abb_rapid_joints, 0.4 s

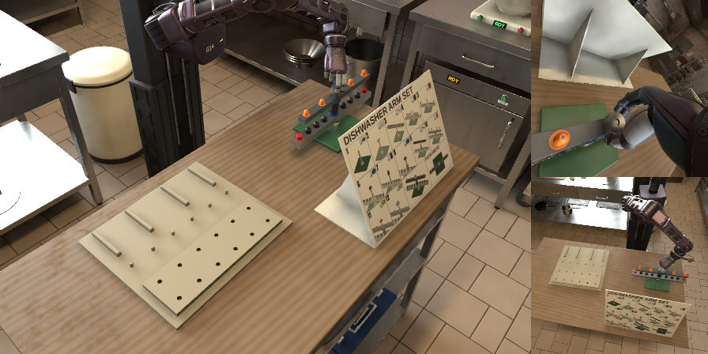R joints 122 -12 -133 73 108 -81 128, 536 42 159, 0 0 -100, 53 -85 0, 39, tips 12 14 105, 20 64 105, 5 66 106, -8 35 48, -18 35 43. Torso joints 675. Base. Camera 958 -1120 913, -36 64 -68, 86 51 1
MoveAbsJ [121.7,-12.3,-133.3,73.2,108.4,-81.2,127.8], vmax, fine, tool0;
g_MoveTo 38.6;
Set_thumb [12.0,13.6,104.5];
Set_index [20.1,64.0,105.1];
Set_middle [5.3,65.6,105.6];
Set_ring [-8.4,35.5,47.5];
Set_little [-18.3,34.9,43.2];
Set_torso [674.5];
Set_base [0.0,0.0,0.0];

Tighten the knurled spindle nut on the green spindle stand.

MoveAbsJ [122.1,-8.9,-130.6,78.9,102.2,-78.2,124.8], vmax, fine, tool0;
g_MoveTo 43.5;
Set_thumb [13.0,11.2,104.5];
Set_index [20.1,67.0,105.1];
Set_middle [5.3,67.2,105.5];
Set_ring [-8.4,34.3,52.3];
Set_little [-18.4,34.3,47.7];
Set_base [0.1,0.0,0.0];
